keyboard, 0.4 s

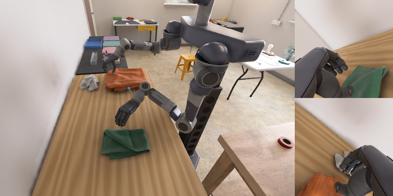R -271 524 979, -9 100 -2, -97 -9 -21, 30, tips 15 25 124, 21 69 125, 4 69 125, -12 70 122, -27 71 109. L -125 597 528, -29 87 -40, 50 50 71, 35, tips 15 -22 125, 21 -71 125, 4 -72 125, -13 -72 122, -28 -75 109. Base. Camera 1507, 2 62 78, 100 -4 0

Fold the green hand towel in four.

R> x1 L> d6 r4 w9 k3 j2 x1
